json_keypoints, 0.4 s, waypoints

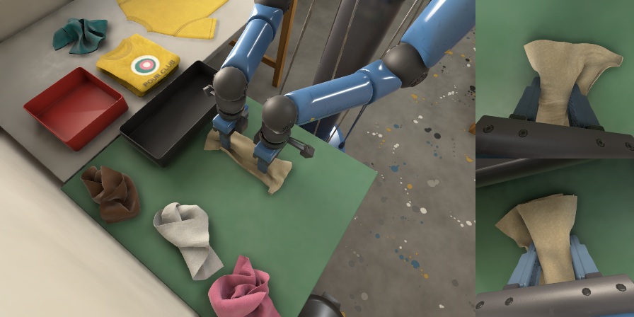R 426 -113 817, 0 1 -100, -100 0 0, 43. L 427 18 817, 0 0 -100, 100 0 0, 40. Base. Camera 763 158 1503, -38 -28 -88, -60 80 1
{"right": {"points": [425.1, -113.2, 937.2, 457.2, -112.8, 817.3, 393.8, -112.5, 817.1]}, "left": {"points": [426.9, 18.2, 937.4, 457.2, 17.9, 817.5, 397.0, 18.0, 817.3]}, "base": [0.0, 0.0, 0.000]}

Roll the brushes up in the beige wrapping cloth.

{"right": {"points": [425.4, -113.2, 936.9, 456.2, -112.5, 816.9, 395.1, -112.5, 816.8]}, "left": {"points": [428.8, 18.6, 936.6, 457.8, 18.1, 816.7, 400.0, 17.9, 816.6]}, "base": [-0.5, 0.5, 0.000]}
